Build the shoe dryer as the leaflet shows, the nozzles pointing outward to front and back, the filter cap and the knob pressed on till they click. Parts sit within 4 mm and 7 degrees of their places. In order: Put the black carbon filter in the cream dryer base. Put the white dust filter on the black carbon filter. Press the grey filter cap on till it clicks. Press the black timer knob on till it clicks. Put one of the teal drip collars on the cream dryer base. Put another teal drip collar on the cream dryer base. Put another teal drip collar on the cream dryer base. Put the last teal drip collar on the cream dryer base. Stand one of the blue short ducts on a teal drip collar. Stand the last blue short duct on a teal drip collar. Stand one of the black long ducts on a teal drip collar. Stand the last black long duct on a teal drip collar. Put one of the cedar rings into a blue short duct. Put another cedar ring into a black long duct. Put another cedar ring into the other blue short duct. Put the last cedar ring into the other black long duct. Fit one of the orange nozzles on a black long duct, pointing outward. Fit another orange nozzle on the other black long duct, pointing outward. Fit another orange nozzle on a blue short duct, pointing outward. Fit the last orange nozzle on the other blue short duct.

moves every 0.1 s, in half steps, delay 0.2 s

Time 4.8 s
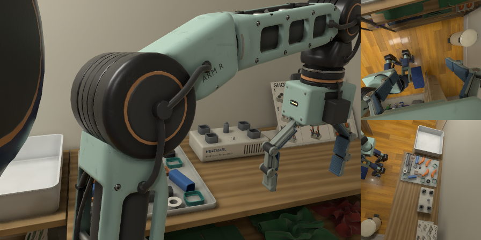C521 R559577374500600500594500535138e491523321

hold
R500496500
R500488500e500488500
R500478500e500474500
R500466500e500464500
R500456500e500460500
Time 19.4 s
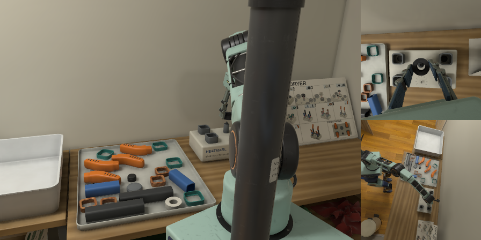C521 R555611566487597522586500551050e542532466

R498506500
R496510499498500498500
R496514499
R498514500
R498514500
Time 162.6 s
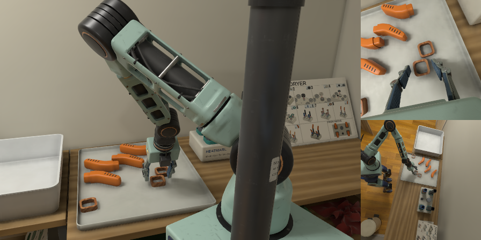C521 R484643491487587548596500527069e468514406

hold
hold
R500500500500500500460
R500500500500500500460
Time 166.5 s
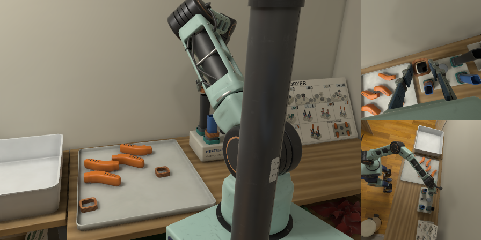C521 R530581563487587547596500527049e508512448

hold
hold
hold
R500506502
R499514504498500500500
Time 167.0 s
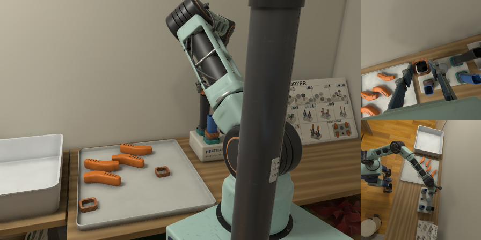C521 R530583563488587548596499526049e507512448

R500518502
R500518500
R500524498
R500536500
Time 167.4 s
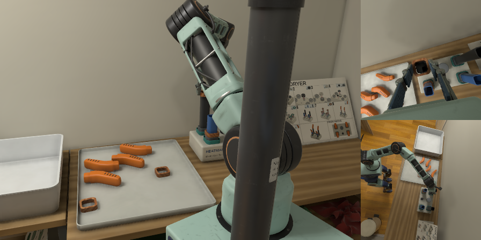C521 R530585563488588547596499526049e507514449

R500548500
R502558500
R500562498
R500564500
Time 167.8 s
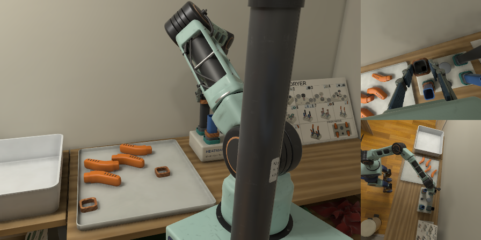C521 R530594563488588547596499527049e506516450

R500564500
R502562500
R500562498e506516513
R500560498e508514512
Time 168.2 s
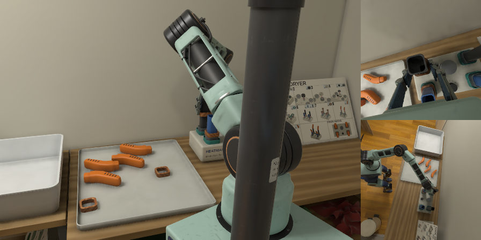C521 R530606563488588547596499527049e506520453

R502546498e504516511
R500532498
R500516498
hold
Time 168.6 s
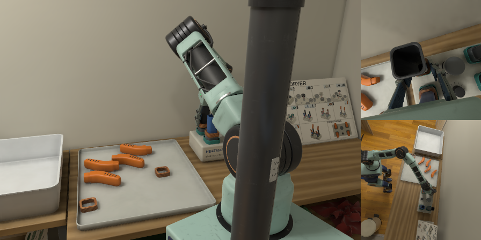C521 R530620563488587547596499527049e507524455

hold
R500504498498500500519
hold
hold
hold
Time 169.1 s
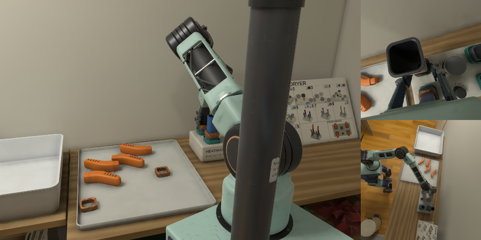C521 R530620563488587547596499527049e507525456

hold
R500500500
hold
hold
R502478488
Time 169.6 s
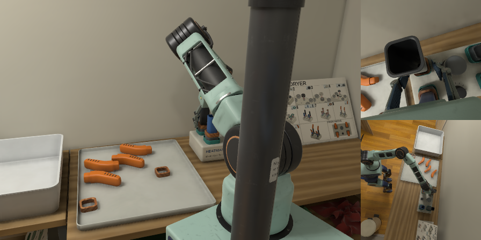C521 R530621563488588547596499527069e507525456

R505454474
R504432460500500502500
R503424452498500502500
R495418444496498501500
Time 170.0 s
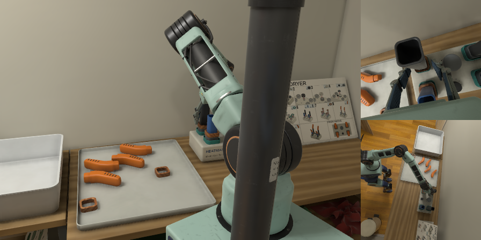C521 R531614559488587547596499527069e506521453

R486420436493498503500
R471430429491498504500
R458446424487496506500
R439478425485494505500
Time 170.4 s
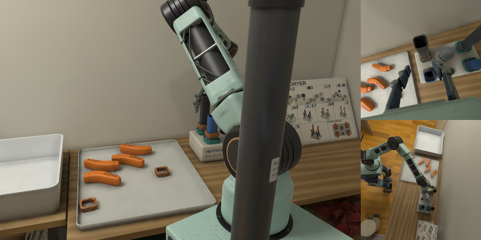C521 R529597546485588545596502527069e504507442

R426508430483496505500
R420536439484496501500
R423552446486496497500
R429564449489496496500
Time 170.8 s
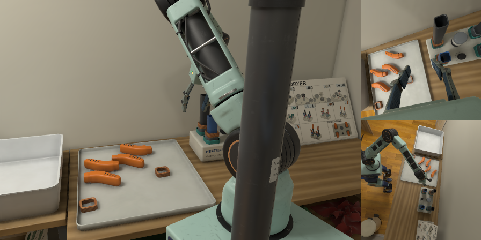C521 R515594531481592535595509530069e500499430

R432568450491496494500
R436574451493496493500
R441576449496498491500
R449578449496498491500
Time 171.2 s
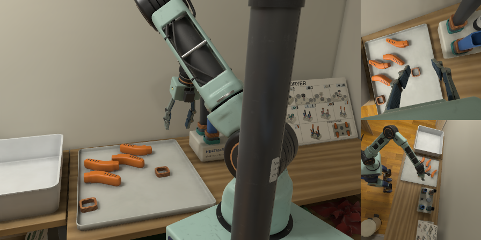C521 R501606521483594528595508532069e491502425

R458576453498496491500
R471570464498498491500
R482558476499500494500
R492542490
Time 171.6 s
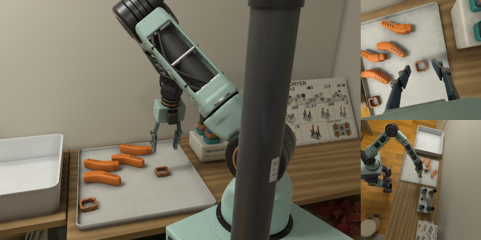C521 R489625509490596525594501534069e481507421

R498528498
R502512500
hold
R500500500
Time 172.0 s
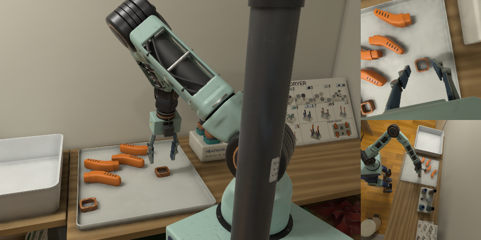C521 R487633507492597525594499533069e478512422

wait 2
R500516498
R500534498500502500500
R502544498
R500542500500502500500
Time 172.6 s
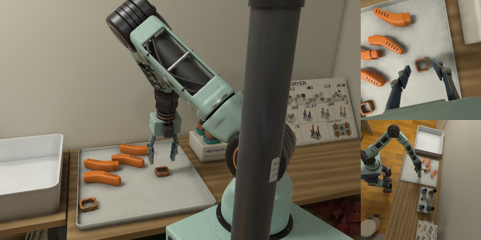C521 R487635507492597525594500534069e478513422

R500534498e501514516
R500522500
R500510500
hold
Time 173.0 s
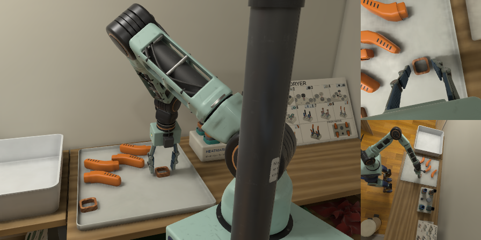C521 R488644507492597525595499532069e477517426

hold
R500500500500500500460
R500500500500500500460
R500500500500500500460
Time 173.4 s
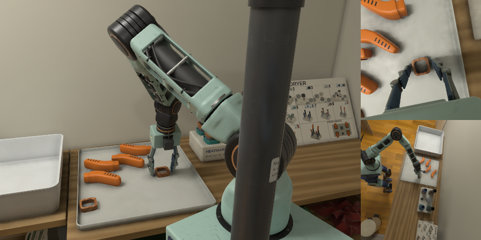C521 R487645507492597525595500532069e477518427

R500500500500500500460
R500500500500500500460
R500500500500500500490
R500500500500500500490
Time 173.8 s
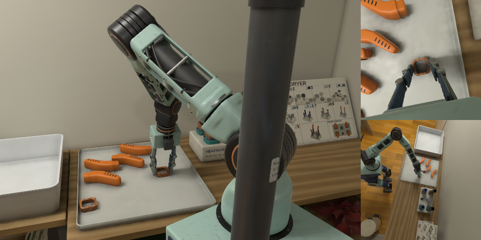C521 R487645507492597525595500532050e477518427

R500500500500500500490
hold
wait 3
R502476500
R504450503
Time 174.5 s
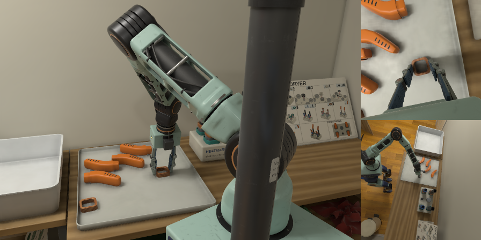C521 R487645507492597525595500532049e477518427

R507426504
R517416507
R527408516
R540408522
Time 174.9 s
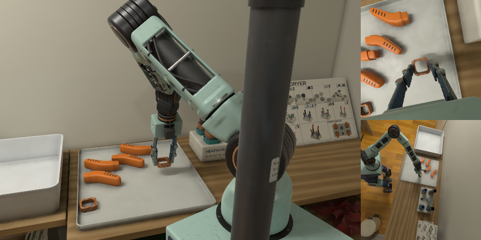C521 R489633508492596525595500532049e478513423

R551414529
R561424532
R570432536
R576436540500502500500
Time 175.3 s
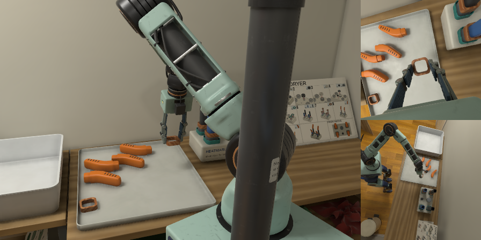C521 R498613512492597525595500532049e484505420

R579444542
R579450542500502500500
R583456545e545498540
R587458546
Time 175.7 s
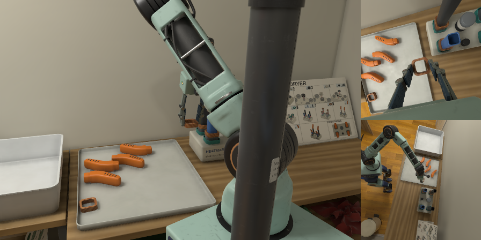C521 R515600521492597524595500531049e491502425

R589464546500502500500
R591470547
R589476546502502500500
R590480549
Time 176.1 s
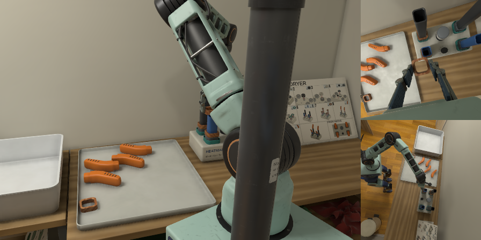C521 R534591531493597524595500530049e501503435

R594486549
R594494549502502500500
R592500549
R595502547502502498500
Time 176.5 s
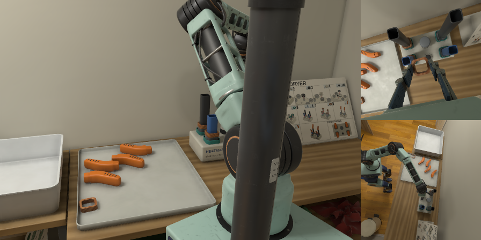C521 R555587541493597524596500529049e514508447

R591510547
R583518543502502500500
R563530533
R537538520
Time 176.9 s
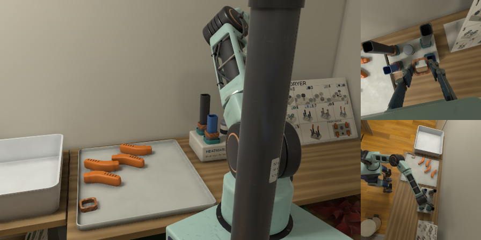C521 R574589551493597524596500528049e530518458

R515534509
R504524503
R500512500
hold
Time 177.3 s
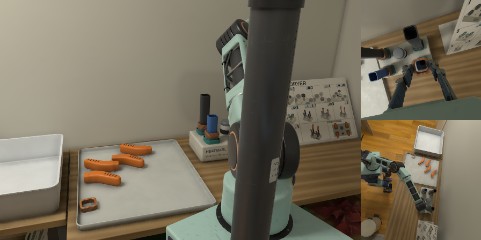C521 R582596555493597524596500528049e540526463

hold
R500502500
hold
hold
hold
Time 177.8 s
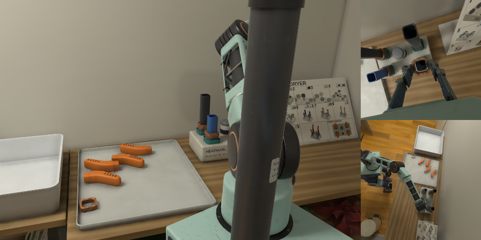C521 R582597555493597525596500528049e539526463

R498504500500502500500
R498512500
R498514500
R500514500
R500516500
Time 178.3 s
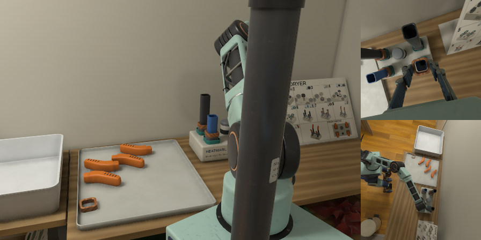C521 R581598555493597525596500527049e538527463

R500520500
R500526500
R500534498
R500546500
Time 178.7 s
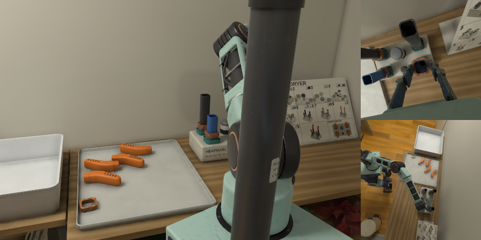C521 R581602555493597525596500527049e538528464

R500554500e501514506
R500556500
R502550498
R500540500
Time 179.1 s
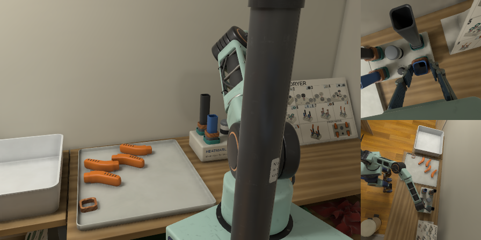C521 R581612554493597524596500527049e537531465

R500528500
R500514500
hold
hold
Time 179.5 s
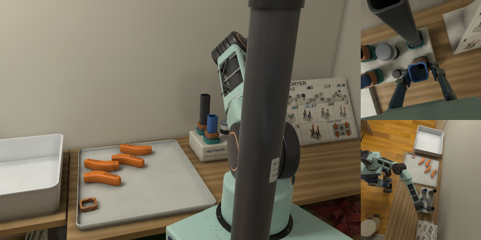C521 R581620555493597525596500527049e537534466

R500506498498500500519
hold
hold
hold
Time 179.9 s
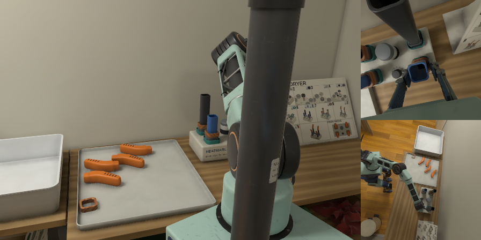C521 R581621554494597524596500527051e537534466

hold
hold
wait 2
R502480488
R505458474
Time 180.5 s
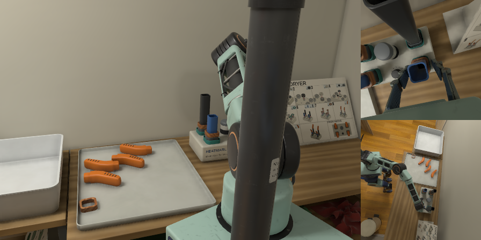C521 R581621554494597524596500527069e537535467

R504436460500498500500
R502428449500496500500
R495424442498494500500
R484426436498490502500
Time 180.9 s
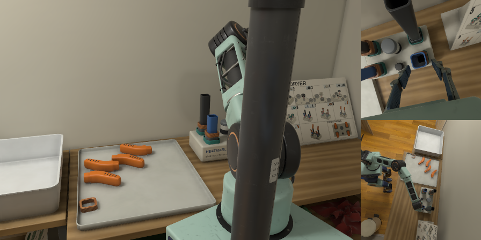C521 R582611548493597524596500528069e535527463

R467434432496484501500
R451448429494480501500
R432466431494476501500
R421486435494474501500
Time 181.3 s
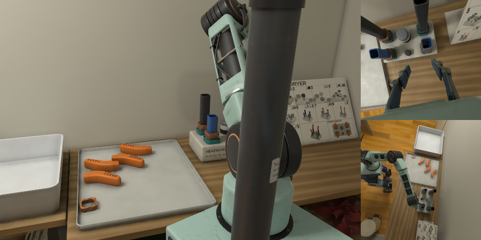C521 R577596534491597523593500536069e528512454

R414502442494472501500e465458450
R408514449496470501500
R407520453495470503500
R407522453495470503500
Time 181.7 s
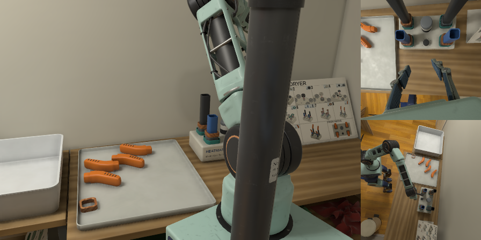C521 R560594520486597518584502554069e520501442

R407522453495470503500
R409522453497470504497
R407522453497470505500
R407520453497472505500
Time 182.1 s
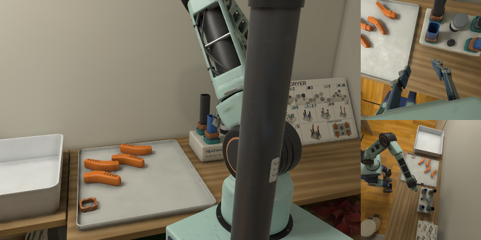C521 R540599510481597512570505571069e513495433

R408522451499470506500
R410520451499470506500
R409522453499472506500
R409522453499472506500
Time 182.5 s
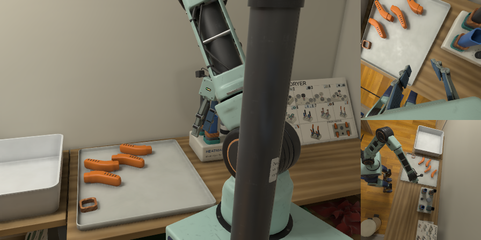C521 R519603500475597506552508585066e509492426

R407522453500472508500
R409520453500472508500
R410520451500472508500
R409520453500472508500
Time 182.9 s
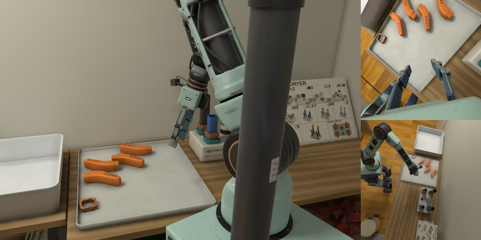C521 R499608490470595501533510594066e506490420

R409522453502472509500
R411522454502472509500
R408520451502472511500
R407520453504472511500
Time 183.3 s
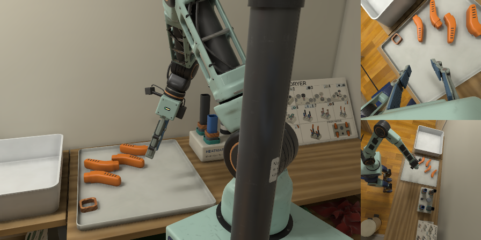C521 R479613480465594495511510599066e502490417

R409522453504472511500
R411522454504474511500
R411524454504474511500
R411526454504474511500
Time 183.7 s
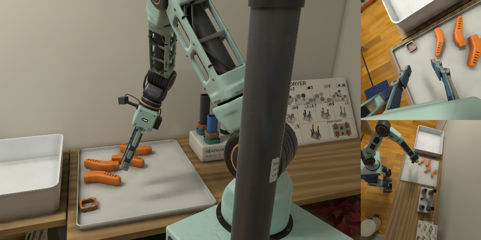C521 R462617471461591490492508599066e497492415

R415532457504476511500
R420536460504478511500
R445540471504484509500
R471542484503492507500
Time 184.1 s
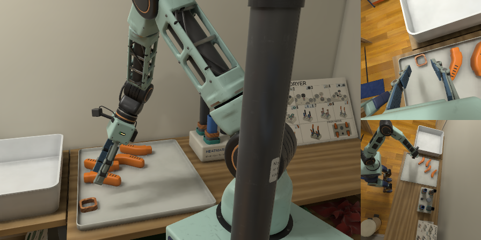C521 R440624460456588483470503595066e491496416

R489534496
R496524499
R500512500500500500500
R500504500
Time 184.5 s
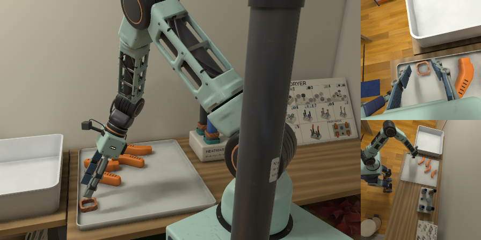C521 R434633457454587482464500593066e486502419

hold
hold
hold
R502518500
R500536500
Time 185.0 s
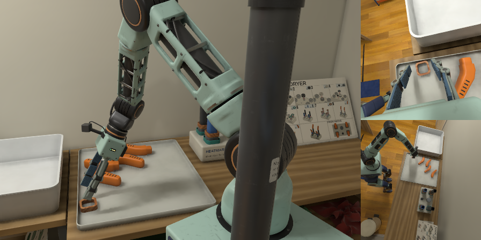C521 R434634457454587482464500593066e485503420

R500544500
R502542500
R502534500
R500524500
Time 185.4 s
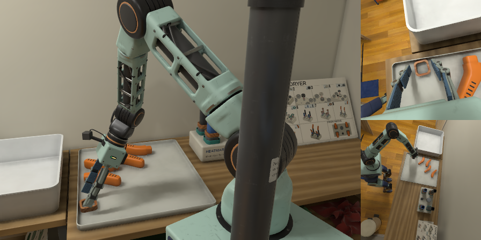C521 R434641457454587482464501593066e483507422

R500512500
R500504500
hold
R500500500500498500460
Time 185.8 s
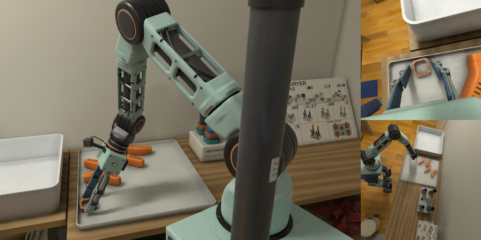C521 R434645457454587482464500593066e482510425

R500500500500498500460
R500500500500500500460
R500500500500500500460
R500500500500500500490
R500500500500500500490
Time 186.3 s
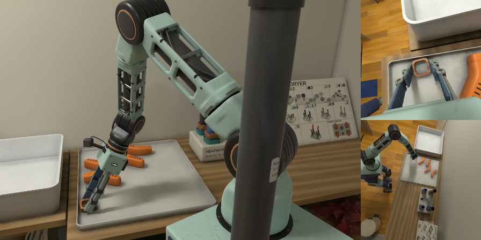C521 R434645457454587482464500593050e482510425

R500500500500500500490
hold
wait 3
R503478505500502500500
R510456510500504498500
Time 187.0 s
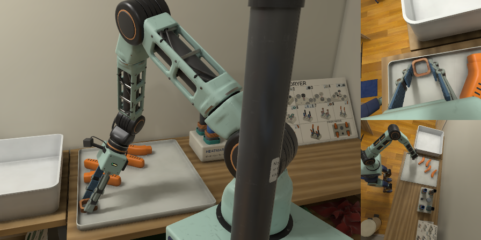C521 R434645457454587482463500593049e482510425

R531444527501510496500
R553444543499516494500
R568448556497522493500
R575454564498524491500
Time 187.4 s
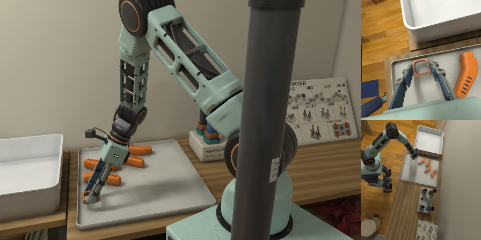C521 R437638460455588484467500595049e485505422

R577460566500524492500
R578462569500526492500
R577466566499526494500
R578466569501526494500
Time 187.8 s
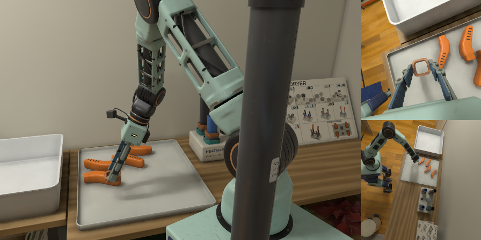C521 R453627473457590491485502599049e492498421

R580466569501528494500
R579466567499528494500
R576464568501526494500
R576466568501526494500
